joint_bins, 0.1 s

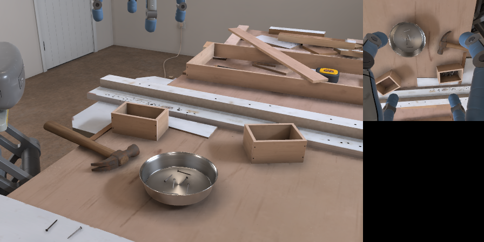R joints 43 28 73 0 82 -130, 327 -285 338, -5 3 -100, 4 100 3, 112, tips 0 -63 124, 63 0 124, 0 63 124, -63 0 124. Torso joints 272. Camera 175 -863 442, 32 84 -43, 94 -35 2

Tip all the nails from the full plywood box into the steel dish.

120 138 126 130 132 145 199 128 130 128 123 128 128 128 123 128 133 128 128 128
